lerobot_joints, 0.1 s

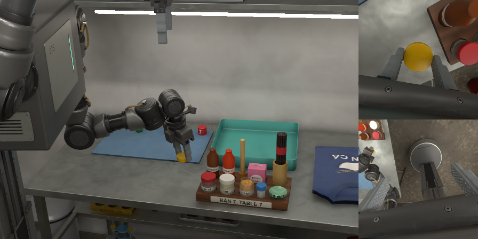R joints 157 -5 -119 99 -37 60 -154, 385 33 657, 0 0 -100, 0 -100 0, 110. L joints -7 9 8 115 16 -101 18, 380 393 122, 13 13 -98, 64 -77 -1, 49. Torso joints 923. Base. Camera 531 -1203 1004, -9 90 -42, 100 8 -5
{"right_j1.pos": 157.2, "right_j2.pos": -4.9, "right_j3.pos": -118.9, "right_j4.pos": 98.9, "right_j5.pos": -37.5, "right_j6.pos": 60.2, "right_j7.pos": -153.9, "right_grip.pos": 100, "left_j1.pos": -7.0, "left_j2.pos": 8.7, "left_j3.pos": 7.7, "left_j4.pos": 114.8, "left_j5.pos": 16.4, "left_j6.pos": -100.8, "left_j7.pos": 17.9, "left_grip.pos": 44, "t1.pos": 923.4, "forward.pos": 0.0, "left.pos": 0.0, "turn_left.pos": 0.0}

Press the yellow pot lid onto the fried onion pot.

{"right_j1.pos": 157.2, "right_j2.pos": -4.9, "right_j3.pos": -118.9, "right_j4.pos": 98.8, "right_j5.pos": -37.5, "right_j6.pos": 60.3, "right_j7.pos": -153.9, "right_grip.pos": 100, "left_j1.pos": -0.3, "left_j2.pos": 8.5, "left_j3.pos": 2.5, "left_j4.pos": 109.2, "left_j5.pos": 13.6, "left_j6.pos": -100.7, "left_j7.pos": 17.5, "left_grip.pos": 35, "t1.pos": 923.4, "forward.pos": 0.2, "left.pos": 0.0, "turn_left.pos": 0.0}
